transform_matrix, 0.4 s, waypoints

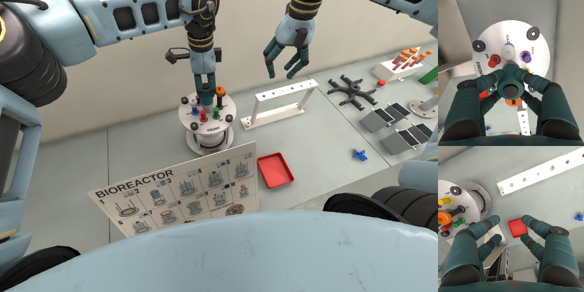R 498 -258 332, 0 0 -100, -18 -98 0, 33, tips 19 -25 131, 19 24 131, -19 24 131, -19 -24 131. L 517 -37 276, 0 0 -100, 100 -2 0, 13, tips 21 12 127, 19 -17 129, -19 -19 130, -19 19 130. Base. Camera 119 -13 629, 47 -8 -88, -17 -99 0
right matrix: 0.984 -0.176 0.000 0.498 -0.176 -0.984 0.000 -0.258 0.000 0.000 -1.000 0.332; gripper: 0.033; thumb: 0.019 -0.025 0.131; index: 0.019 0.024 0.131; middle: -0.019 0.024 0.131; ring: -0.019 -0.024 0.131
left matrix: 0.020 1.000 -0.003 0.517 1.000 -0.020 -0.001 -0.037 -0.001 -0.003 -1.000 0.276; gripper: 0.013; thumb: 0.021 0.012 0.127; index: 0.019 -0.017 0.129; middle: -0.019 -0.019 0.130; ring: -0.019 0.019 0.130
base: 0.000 0.000 0.000

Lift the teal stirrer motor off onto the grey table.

right matrix: 0.984 -0.176 -0.001 0.499 -0.176 -0.984 0.000 -0.258 -0.001 0.000 -1.000 0.332; gripper: 0.034; index: 0.019 0.025 0.131; middle: -0.019 0.025 0.131; ring: -0.019 -0.025 0.131
left matrix: 0.019 1.000 -0.002 0.517 1.000 -0.019 0.001 -0.037 0.001 -0.002 -1.000 0.283; gripper: 0.000; thumb: 0.018 -0.019 0.105; index: 0.019 0.031 0.083; middle: -0.019 0.032 0.082; ring: -0.019 -0.032 0.083
